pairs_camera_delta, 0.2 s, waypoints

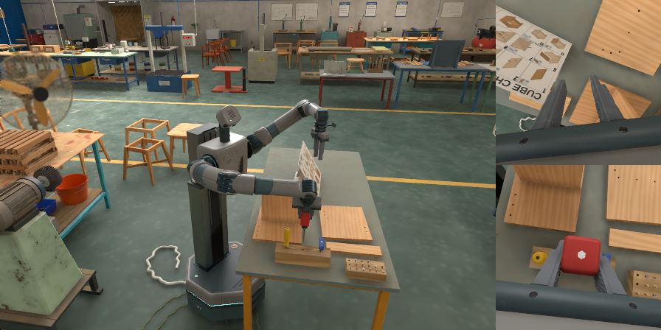R 279 248 1660, 9 56 82, 99 7 -15, 42. L 426 -53 2076, 1 90 44, 37 40 -84, 42. Base. Camera 1220, -1 -90 -44

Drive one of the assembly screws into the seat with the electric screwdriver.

R: position x=-2 y=-67 z=-32 rotation rx=-0.3 ry=+0.6 rz=-0.2 grip=-10 | L: position x=-1 y=+0 z=-1 | base forward=+0 left=+0 turn_left=+0.1
